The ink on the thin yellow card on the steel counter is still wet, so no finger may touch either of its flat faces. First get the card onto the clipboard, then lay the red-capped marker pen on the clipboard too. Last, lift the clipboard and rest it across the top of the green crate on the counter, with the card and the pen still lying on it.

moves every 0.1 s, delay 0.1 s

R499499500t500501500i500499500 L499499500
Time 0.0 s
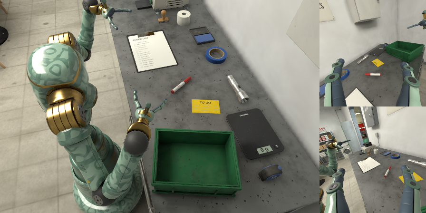C554 R496645363520507598596517479083t500451596i500549597e459696304 L466642462584507447447527419083t500550596i500451597e407696473

R504499505499501500500t500509500i500488500
R512499514498502501500t500512500
R521498525497504503500t500511499i500490499 L499500499
R529497534495506504500t500508499i500490499
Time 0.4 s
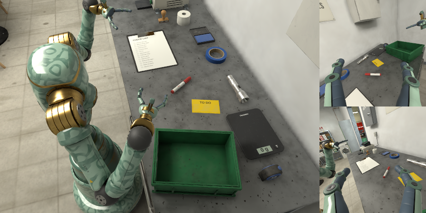C554 R500645367522509597596518477067t500461597i500538597e461694304 L466642462584507447447527419083t500550596i500451597e407696473

R534499538494506504500t500506500i500489500e538479513
R536501539494506504500t500505500i500495500e538484524
R537504538494507504500t500505500i500495500e534488529
R538508536493507504500t500504500i500499500
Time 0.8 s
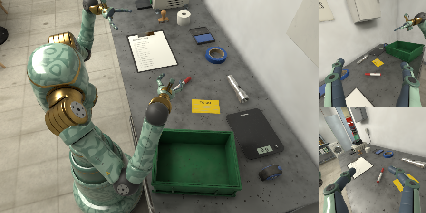C554 R516645384530519594592522466049t500468596i500529597e477685309 L466642462584507447447527419083t500550596i500451597e407696473

R539512534493507504500t500508500i500479496
R540514532494507504500t500501500i500499500
R540518529493508504500t500503500i500497500
R540521527493508505500t500499500i500508501
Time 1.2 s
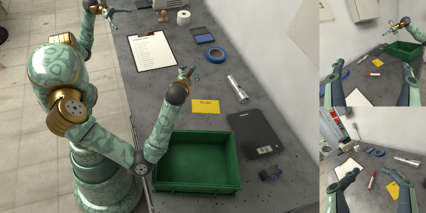C554 R534651398538531587586523455035t500474596i500520596e488681323 L466642462584507447447527419083t500550596i500451597e407696473

R540524525493508505500
R539528523493508505500
R537532519493508505500
R535536516493508505500
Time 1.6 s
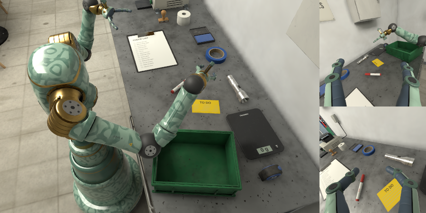C554 R552663409545543578578524442041t500474596i500525597e494678336 L466642462584507447447527419083t500550596i500451597e407696473

R532540512492508505500
R528543509492509505500
R523547505492509505500
R518549501492509505500
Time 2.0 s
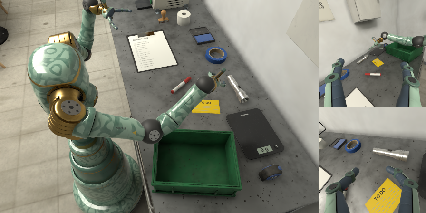C554 R566682415550555567568522430041t500473596i500526597e495675348 L466642462584507447447527419083t500550596i500451597e407696473

R512550496492509506500
R505549493493508505500
R501541492494507504500
R499530493495505503500
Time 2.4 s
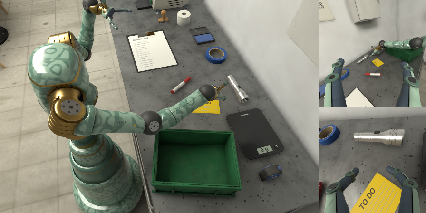C554 R571704413553566553557519420041t500473596i500526597e494675357 L466642462584507447447527419083t500550596i500451597e407696473

R498517495497503502500
R498506497
hold
hold
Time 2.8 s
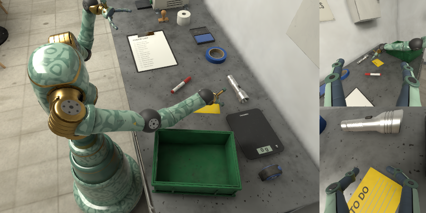C554 R571711412553570549553517417041t500473596i500526597e493676360 L466642462584507447447527419083t500550596i500451597e407696473

hold
hold
R498498498
R497497497
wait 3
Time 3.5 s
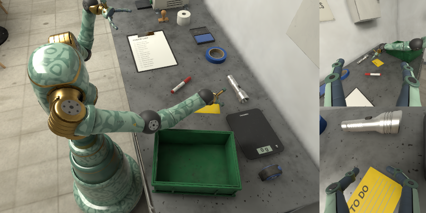C554 R571710411553570549554517417041t500473596i500526597e493676359 L466642462584507447447527419083t500550596i500451597e407696473

R498504499502498499500
R498509498504497498500
R498511497504497498500
R498511498502498498500
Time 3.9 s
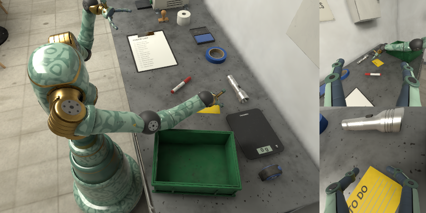C554 R571712411553568552556519419041t500473596i500526597e493677359 L466642462584507447447527419083t500550596i500451597e407696473

R498509499501499499500
R498507498
R498504498
hold
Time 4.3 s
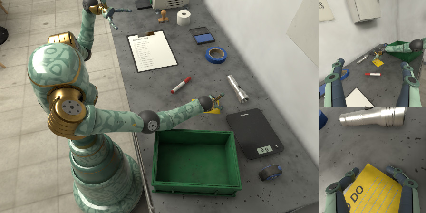C554 R571717411553566554558519421041t500473596i500526597e492678360 L466642462584507447447527419083t500550596i500451597e407696473

hold
R498501499500502502500i500501501
R497500500499503503500i500502501
R496500500499504503500
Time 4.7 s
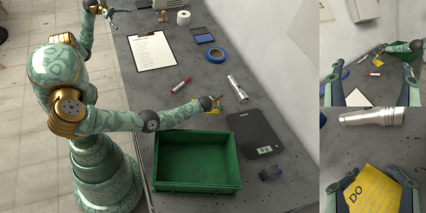C554 R571717411553566554557519420041t500473596i500525596e492677360 L466642462584507447447527419083t500550596i500451597e407696473

R495501500499505504500
R495501499498506505500
R495501500498506505500
R495501500498506504500
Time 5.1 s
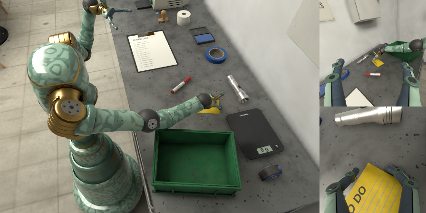C554 R571717412553569548550520416042t500473596i500526597e492677361 L466642462584507447447527419083t500550596i500451597e407696473

R494501499498506505500
R494501499499505505500
R494501499499505505500
R494501500498506505500
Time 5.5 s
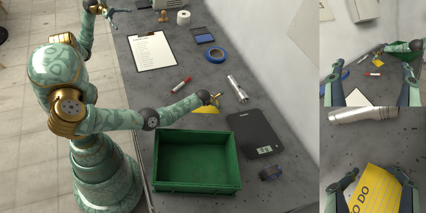C554 R569716412553574542542520412042t500473596i500526597e492677362 L466642462584507447447527419083t500550596i500451597e407696473

R493501500498506505500
R493501500499505505500
R493501499499505505500
R492501499499505505500
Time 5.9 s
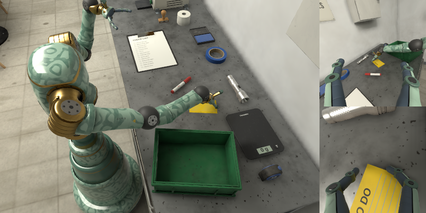C554 R568716413551578536534520408042t500473596i500526597e492676363 L466642462584507447447527419083t500550596i500451597e407696473

R492501499498505505500
R492501499498505506500
R491501500499505506500
R491501500499505505500i500502500
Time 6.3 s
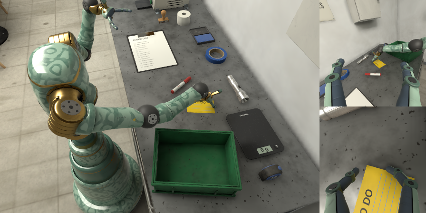C554 R565716413548582530526520406041t500473596i500526597e492676365 L466642462584507447447527419083t500550596i500451597e407696473

R490501499498505505500
R489501499498505506500e501498501
R489501499499505506500i500503501e501498500
R489501499499504506500
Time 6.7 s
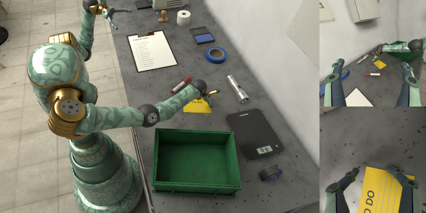C554 R562717414544586525518519403041t500473596i500526596e492675365 L466642462584507447447527419083t500550596i500451597e407696473

R487501499499504506500
R486501500499504506500i500503501
R486501499499504506500i500503501
R486501499499504506500
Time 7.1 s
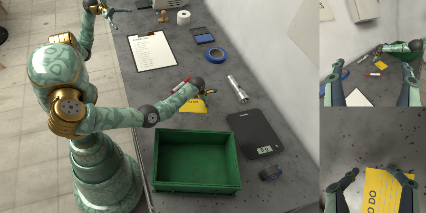C554 R557716414538590521511518402042t500473596i500526597e492676365 L466642462584507447447527419083t500550596i500451597e407696473

R485501499499504506500
R487502499499503505500
R490502499499502504500
R495501499
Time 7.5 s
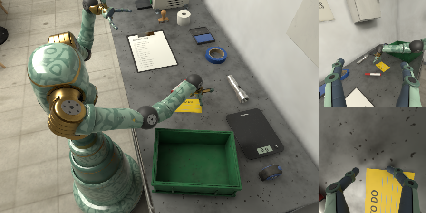C554 R552716414532593518505517402042t500473596i500526597e491678364 L466642462584507447447527419083t500550596i500451597e407696473

R499500498
hold
hold
hold
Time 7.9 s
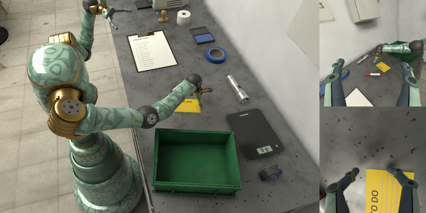C554 R551716415530594517504517401042t500473596i500526597e491677365 L466642462584507447447527419083t500550596i500451597e407696473

R499497498 L499496499e497496501
R499490498e494494508 L498490499e492488502
R499481499i500500499e490489513 L498482498e489479503
R498477499i500498499e491483513 L498477498e490474504
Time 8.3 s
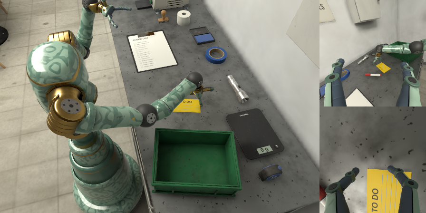C554 R551713414530594517504517401044t500473596i500528597e490676366 L466639462584507447447527419083t500550596i500451597e406694474

R498477498e492480511 L499476498e492474504
R499480498e493479511 L500480498e493477501
R499488499e493482511 L500487499e494483498
Re495491509 Le496492498
